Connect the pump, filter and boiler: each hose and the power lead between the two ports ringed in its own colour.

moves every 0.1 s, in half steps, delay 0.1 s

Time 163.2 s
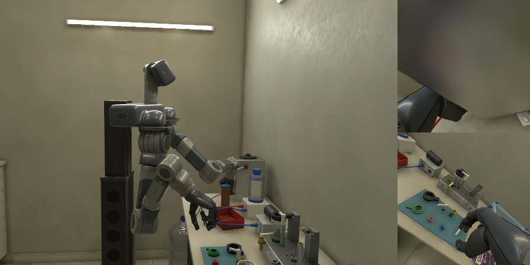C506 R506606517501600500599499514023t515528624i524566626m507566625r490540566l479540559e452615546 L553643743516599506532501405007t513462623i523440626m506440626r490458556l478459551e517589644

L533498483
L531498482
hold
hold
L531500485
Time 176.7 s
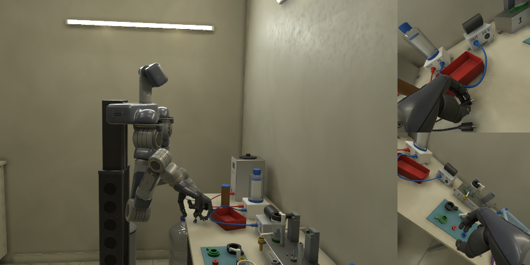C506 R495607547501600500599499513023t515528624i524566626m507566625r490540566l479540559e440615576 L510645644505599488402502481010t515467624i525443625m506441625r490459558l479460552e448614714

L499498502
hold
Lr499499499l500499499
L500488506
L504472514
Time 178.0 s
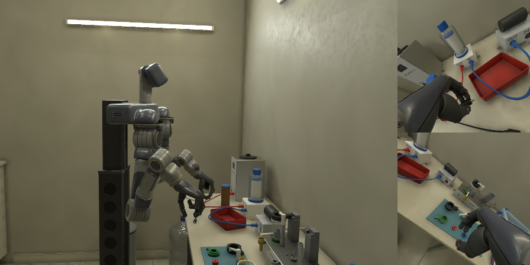C506 R495607547501600500599499513023t515528624i524566626m507566625r490540566l479540559e440615577 L514625674503600494409500459010t515467624i525443625m506441625r490458556l478458551e443611720

L509474600507472501500e478494510
L507474599507470498500e479494503
L507476596508466494500e480498499
L508478592508464491500e484500497
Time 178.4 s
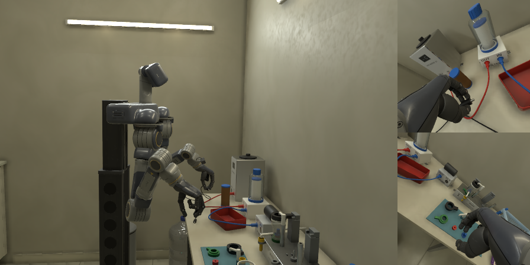C506 R495607547501600500599499513023t515528624i524566626m507566625r490540566l479540559e440615577 L515620694503600499418502443010t515467624i525443625m506441625r490458556l478458551e439610721

L511482586508462488500
L512488579510460485500
L512498571512460484500
L515508568513458485500
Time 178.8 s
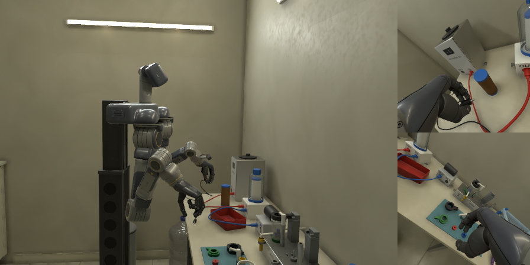C506 R495607547501600500599499513023t515528624i524566626m507566625r490540566l479540559e440615577 L518616713511599507438512422010t515467624i525443625m506441625r490458556l478458551e436610719

L518518565512458486500e507508482
L520528562512458486500e512510476
L523536562512458489500e518514460
L525542563512458492500
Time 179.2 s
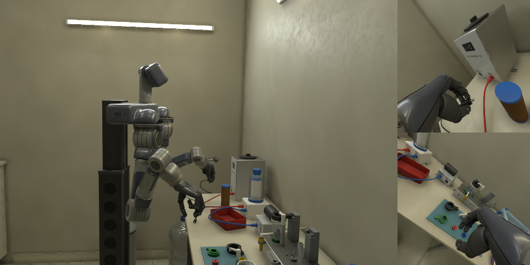C506 R495607547501600500599499513023t515528624i524566626m507566625r490540566l479540559e440615577 L523621730517596522472526408010t515467624i525443625m506441625r490458556l478458551e438613712

L527546563511460494500
L527550563510462495500
L527552560508466497500e568504353
L528550556508472497500e585488380
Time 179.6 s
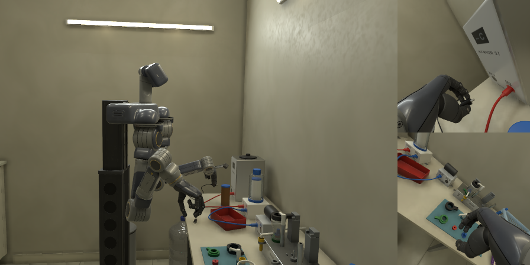C506 R495607547501600500599499513023t515528624i524566626m507566625r490540566l479540559e440615577 L528630744513594532498533406010t515467624i525443625m506441625r490458556l478458551e446616693

L532542554508478497500e588480420
L533536547505484497500
L533524539503490497500
L529516528
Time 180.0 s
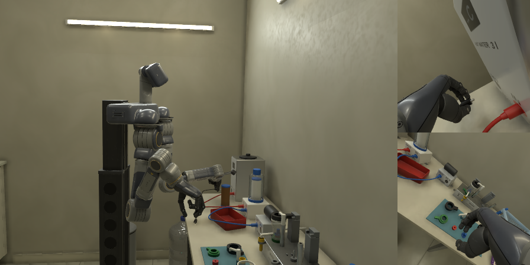C506 R495607547501600500599499513023t515528624i524566626m507566625r490540566l479540559e440615577 L535641756507592538516537408010t515467624i525443625m506441625r490458556l478458551e468612673

L523508517501498498500
L516502509
L510500503
hold
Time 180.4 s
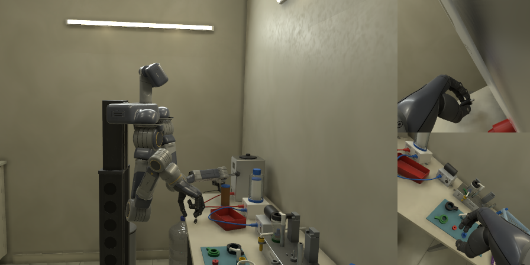C506 R495607547501600500599499513023t515528624i524566626m507566625r490540566l479540559e440615577 L540643760507592539518537409010t515467624i525443625m506441625r490458556l478458551e474610673

hold
hold
hold
L511500502
L524500502500502500500
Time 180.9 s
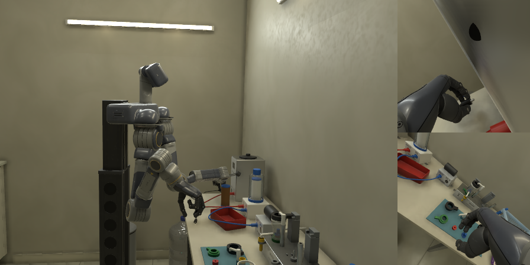C506 R495607547501600500599499513023t515528624i524566626m507566625r490540566l479540559e440615577 L540643760507592539518537409010t515467624i525443625m506441625r490458556l478458551e475610673

L531500503
L531500503
L527498502
L519498503
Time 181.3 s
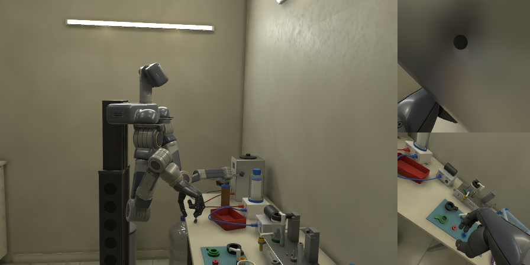C506 R495607547501600500599499513023t515528624i524566626m507566625r490540566l479540559e440615577 L546643760507592539517537409010t515467624i525443625m506441625r490458556l478458551e480607673

L511500502
L510498501
L507498501
L506500502
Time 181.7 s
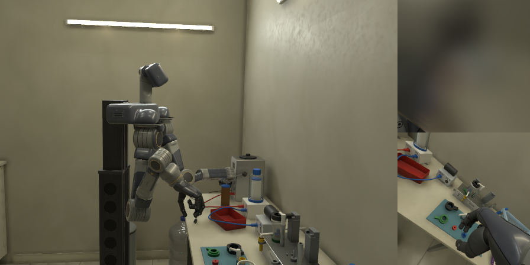C506 R495607547501600500599499513023t515528624i524566626m507566625r490540566l479540559e440615577 L550643761508592539517537409010t515467624i525443625m506441625r490458556l478458551e484606674

hold
hold
L503500500t505466485i496516493m499516492r500499500
Lt507457476i495521490m499521488
